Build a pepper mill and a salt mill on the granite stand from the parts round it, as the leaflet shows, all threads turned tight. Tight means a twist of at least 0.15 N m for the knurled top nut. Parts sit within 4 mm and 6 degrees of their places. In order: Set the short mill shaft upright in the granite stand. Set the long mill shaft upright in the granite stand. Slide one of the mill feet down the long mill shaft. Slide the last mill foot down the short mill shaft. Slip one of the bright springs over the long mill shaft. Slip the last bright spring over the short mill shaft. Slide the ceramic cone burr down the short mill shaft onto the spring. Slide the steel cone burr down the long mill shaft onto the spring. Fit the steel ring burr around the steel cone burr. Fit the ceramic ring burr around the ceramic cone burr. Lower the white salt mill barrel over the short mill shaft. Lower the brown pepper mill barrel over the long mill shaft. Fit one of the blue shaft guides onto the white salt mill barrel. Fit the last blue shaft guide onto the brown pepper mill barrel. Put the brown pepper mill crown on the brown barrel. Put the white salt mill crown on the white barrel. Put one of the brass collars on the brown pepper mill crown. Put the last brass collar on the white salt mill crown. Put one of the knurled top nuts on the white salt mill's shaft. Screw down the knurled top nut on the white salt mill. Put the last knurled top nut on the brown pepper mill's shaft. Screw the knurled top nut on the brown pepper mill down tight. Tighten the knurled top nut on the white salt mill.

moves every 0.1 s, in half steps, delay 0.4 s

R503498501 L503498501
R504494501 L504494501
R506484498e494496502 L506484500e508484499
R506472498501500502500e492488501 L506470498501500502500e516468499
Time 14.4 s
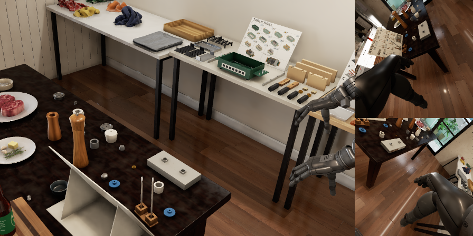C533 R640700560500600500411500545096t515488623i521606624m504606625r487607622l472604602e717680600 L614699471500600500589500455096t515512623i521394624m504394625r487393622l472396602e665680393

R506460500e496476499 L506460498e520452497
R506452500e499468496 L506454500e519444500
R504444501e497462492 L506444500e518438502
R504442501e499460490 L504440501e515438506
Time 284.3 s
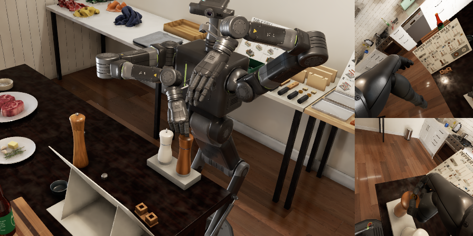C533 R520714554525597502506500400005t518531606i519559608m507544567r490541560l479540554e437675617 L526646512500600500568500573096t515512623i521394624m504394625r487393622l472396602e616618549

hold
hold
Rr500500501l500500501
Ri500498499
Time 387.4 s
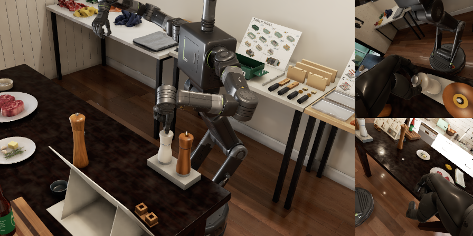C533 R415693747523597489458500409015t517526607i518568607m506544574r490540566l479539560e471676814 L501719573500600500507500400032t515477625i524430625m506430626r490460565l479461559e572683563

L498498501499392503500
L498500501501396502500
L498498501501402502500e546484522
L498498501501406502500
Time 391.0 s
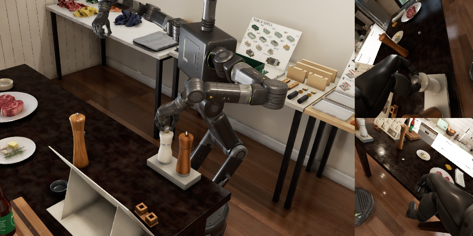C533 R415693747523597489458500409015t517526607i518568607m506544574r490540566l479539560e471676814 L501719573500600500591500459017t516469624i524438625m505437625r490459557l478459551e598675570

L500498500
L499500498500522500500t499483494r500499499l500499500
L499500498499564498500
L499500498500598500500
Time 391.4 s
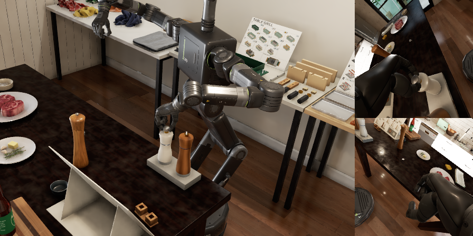C533 R415693747523597489458500409015t517526607i518568607m506544574r490540566l479539560e471676814 L501719573500600500587500450017t516469624i524438625m505437626r490458556l478459551e596676570

L497500499500612500500e405530472
L497498499500590500500
L498498501499550498500
hold
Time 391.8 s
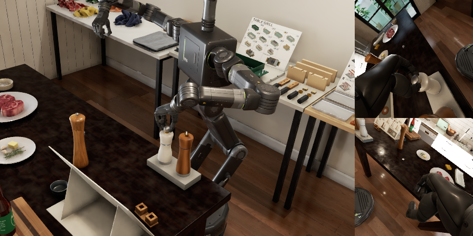C533 R415693747523597489458500409015t517526607i518568607m506544574r490540566l479539560e471676814 L501719573500600500570500428017t516469624i524438625m505437626r490457556l478458551e592678568

hold
Lt498483495
hold
hold
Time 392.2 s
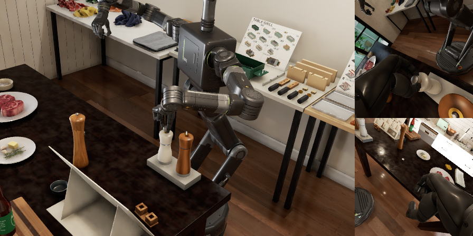C533 R415694747523597489458500409015t517526607i518568607m506544574r490540566l479539560e471676814 L501719573500600500526500403017t516469624i524438625m505437626r490457556l478458551e577682564

Lt499491498i499504499m500505499
Lt501500500i500499500m500501500
Lt500501500m500499500
Lt500501500i500498500m500498500
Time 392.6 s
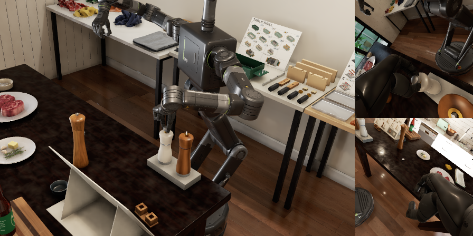C533 R415693747523597489458500409015t517526607i518568607m506544574r490540566l479539560e471676814 L501719573500600500526500404017t516470624i524438625m505437626r490457556l478458551e577682564

Lt500501500i500498500m500497500
Lt500502500i500497500m500497500
Lt499505499i500495500m500495499r500502504l501502502
Ll500501503
Lt499502500i500497500m501498500r500502507l501502505
Ll500501503
Lr500500504
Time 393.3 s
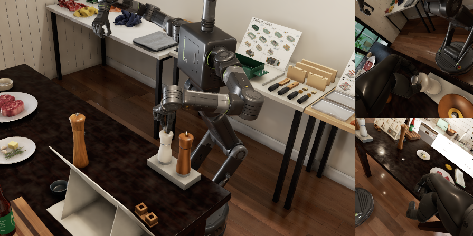C533 R415693747523597489458500409015t517526607i518568607m506544574r490540566l479539560e471676814 L501719573500600500526500404023t516473625i524435625m505434626r490457556l478458551e577682564

Lr500500502l500500502
L500498500500476500500r500500502
L500498500500432500500r500500502
L502498499500398500500l500500502
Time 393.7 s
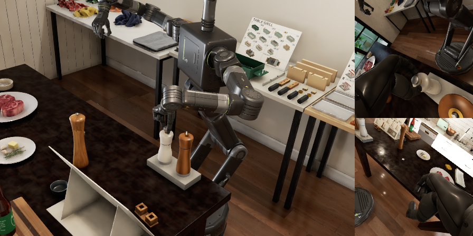C533 R415693747523597489458500409015t517526607i518568607m506544574r490540566l479539560e471676814 L501719573500600500526500404031t515476624i524431625m506430626r490460563l478460556e577682564

L502498499500382500500
L503498501499386503500
L501498502499394503500l501501501
L498498501501404502500
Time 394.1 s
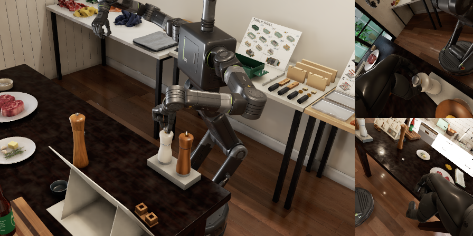C533 R414694747523597489458500409015t517526607i518568607m506544574r490540566l479539560e471676814 L500719573501600500553499415031t515476625i524431625m506430626r490460566l478460558e587679566

L496498501501408502500
L497498499501408502500
L498500501500408500500
L497500499500404500500
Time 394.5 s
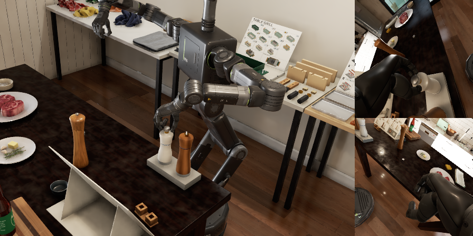C533 R415693747523597489458500409015t517526607i518568607m506544574r490540566l479539560e471676814 L501719573501600500597499476031t515476625i524431625m506430626r490460566l479461560e601673572

L497498499498410501500
L497496497498438501500
L499498498500474500500
hold
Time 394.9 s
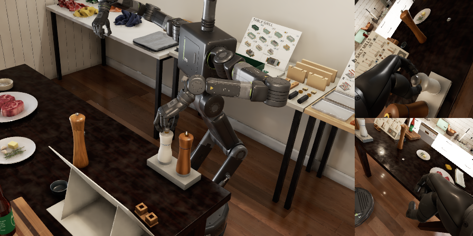C533 R415693747523597489458500409015t517526607i518568607m506544574r490540566l479539560e471676814 L501719573501600500595499532031t515476625i524431625m506430626r490460566l479461560e602672573

L502500499t500497500i500502500m500504500
Lt500494500i500505500m500506500
Lm500506500
Lt500495500i500505500m500506500
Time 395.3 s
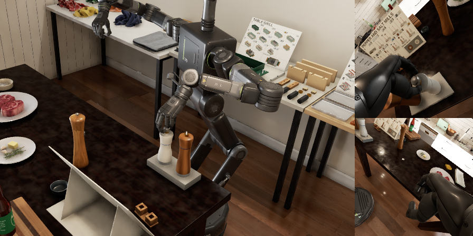C533 R415693747523597489458500409015t517526607i518568607m506544574r490540566l479539560e471676814 L500719573499600500573501569031t515476625i524431625m506430626r490460566l479461560e596676569

Lt500500499i500505500m500501499
Li500505500
Lt500497499i500501500m500503499
Lt501489498i499502499m500506499r500500499l500500499
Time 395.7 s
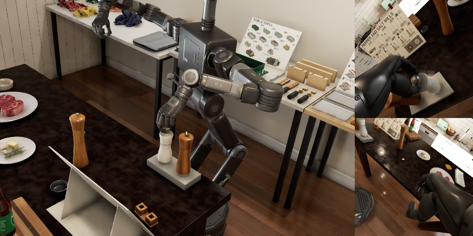C533 R415693747523597489458500409015t517526607i518568607m506544574r490540566l479539560e471676814 L501719573500600500573500569022t515472625i524435625m506436626r490460566l479461560e595676569

Lt501483496i499504498m499508498r500500497l500500497
Lt501483496i499506498m499509497l501500497
Li499507498r500500497
Lm500509496r500500497l501499497
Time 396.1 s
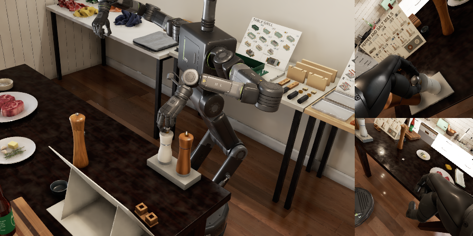C533 R415693747523597489458500409015t517526607i518568607m506544574r490540566l479539560e471676814 L501719573500600500573500569021t515473624i524438626m507437625r490460566l479461560e595676569

L499500498500506500500t501484495
L500500500500538500500m500510496r500500497l500500498
L500500500500572500500t501483495i499507498r500500497l500500498e545482520
L502500499500590500500i499508497l500500498
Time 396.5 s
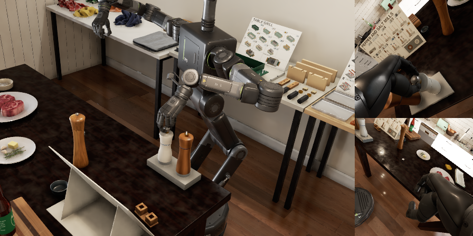C533 R415693747523597489458500409015t517526607i518568607m506544574r490540566l479539560e471676814 L501719573500600500573500568018t515470624i524438625m506437626r490460563l479461557e595676569

L499500498501592502500r500499498l500499498
L499500498501582502500t498482494r500499498
L497498499501548502500
Lt497486496i498506498m500506497r499499499l500499499
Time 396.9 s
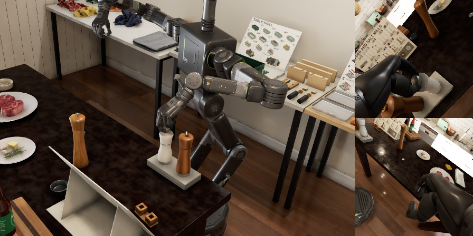C533 R415693747523597489458500409015t517526607i518568607m506544574r490540566l479539560e471676814 L501719573501600500594500534017t517470624i524438625m506438625r490460559l479460553e602673572

Lt496488497i499505499
Lt496486496i499506498m500507497r499499499l500499499
Lt496484495i499508498m500508497r500498499
Lt497483495
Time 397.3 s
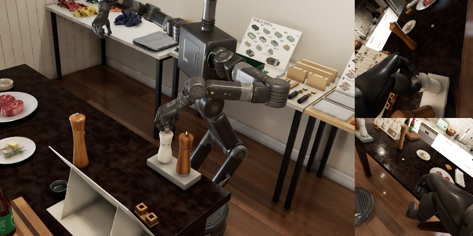C533 R415693747523597489458500409015t517526607i518568607m506544574r490540566l479539560e471676814 L501719573500600500600500497017t518470624i524438625m506439625r490459557l479459552e602673573

hold
hold
Lm500509496
hold
hold
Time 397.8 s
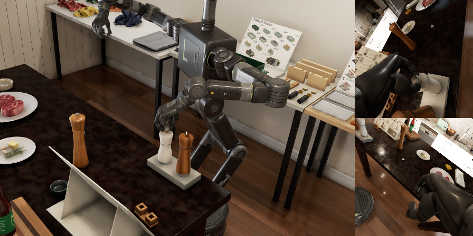C533 R415693747523597489458500409015t517526607i518568607m506544574r490540566l479539560e471676814 L501719573500600500600500498020t517472625i525437626m506437626r490457556l478458551e602673573

Lt498489497i499505499m500506498
Lt499497500i500501500m500501500
Lt500501500i500499500m500499500
Lt500501500i500499500m500498500
Lt500501500i500498500m500498500
Lt500502500i500497500m500498500
Lt500505499i500494499m500493499r500501502l500501501
Lt499505499r500500504l501502505
Lt499502500i499497500m500496500r500501505l500501504
Lt499500500r500503505l501502504
Lm501500500r500503504l500501504
L499500498r500502503l501501504
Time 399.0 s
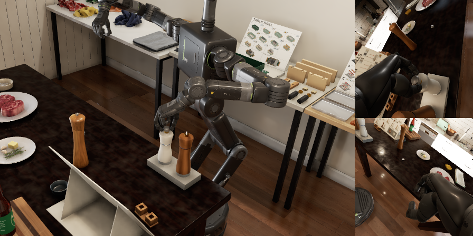C533 R415693747523597489458500409015t517526607i518568607m506544574r490540566l479539560e471676814 L501719573500600500600500497028t516475624i525432625m506432625r490457557l478459551e602673573

L497502499t499496500i500504500m500504500r500500503l500500503
Lt499495500i500505500m500505500
Li500505500
Lt500496500i500505500m500505500
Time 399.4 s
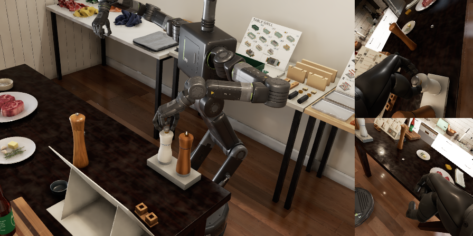C533 R415693747523597489458500409015t517526607i518568607m506544574r490540566l479539560e471676814 L501719573500600500600500497031t516476624i524430625m506430625r490460563l479461556e602673573

Lt500501500i500505500m500505500
Li500505500m500505500
Li500506500m500499500
Li500506500
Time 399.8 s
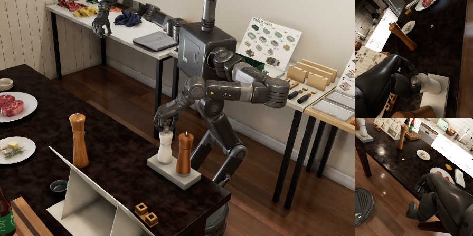C533 R415693747523597489458500409015t517526607i518568607m506544574r490540566l479539560e471676814 L500719573500600500600500497023t515473624i524435625m506435625r490460566l478461559e602673573

Lt501495499i500502499m500503499
Lt502482495i498506497m500510497r500499498l501499498
Lt502477493i498508496m499511496r500500497
Lt502480494r500500497l501500497
